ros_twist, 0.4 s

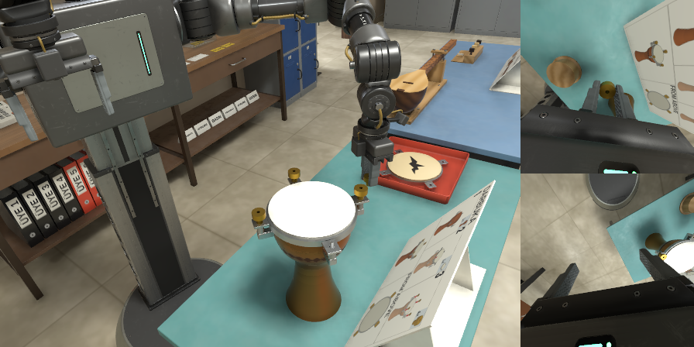R 360 -143 544, 0 0 -100, 0 100 0, 110. L 530 413 232, 1 0 -100, 92 -40 1, 26. Base. Camera 989 -205 780, -69 45 -57, 60 79 -10

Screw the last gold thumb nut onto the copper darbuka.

right_twist: {linear: {x: 0.000, y: 0.000, z: 0.000}, angular: {x: 0.00, y: 0.00, z: 0.00}}
right_gripper: {position: 0.110}
left_twist: {linear: {x: 0.059, y: -0.112, z: 0.226}, angular: {x: -0.01, y: 0.00, z: 0.95}}
left_gripper: {position: 0.020}
cmd_vel: {linear: {x: 0.000, y: 0.000}, angular: {z: 0.000}}
